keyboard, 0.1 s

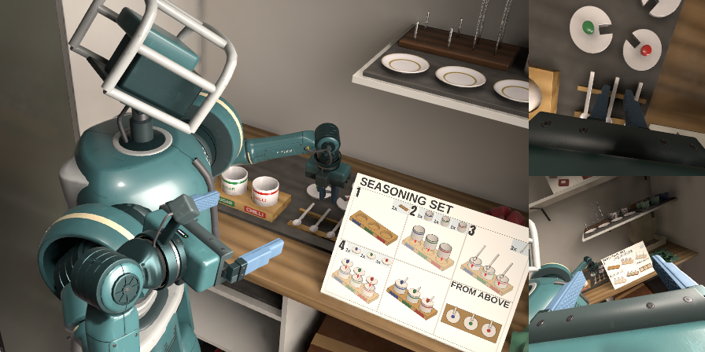R -11 519 679, 68 15 72, 71 11 -69, 110. L 214 1007 1450, 12 98 18, 87 -2 -49, 24. Base. Camera 1089, 2 55 84, 100 -4 0

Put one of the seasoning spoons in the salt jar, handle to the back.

L> d1 f5 w1
